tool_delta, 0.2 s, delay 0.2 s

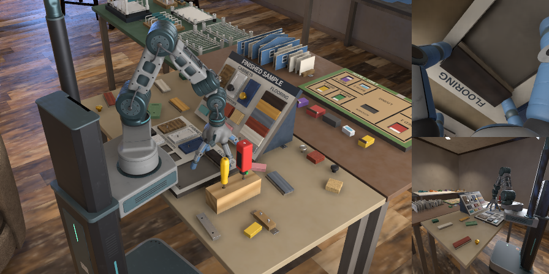R 31 1100 1413, 1 100 0, -56 0 83, 114, tips 0 -67 157, 109 0 149, 0 66 157, -109 0 149. Base. Camera 1137, -1 58 82, 100 1 0

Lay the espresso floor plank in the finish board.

R497500500500500500485t500505500i500500500m500493500r500500500 B500500500
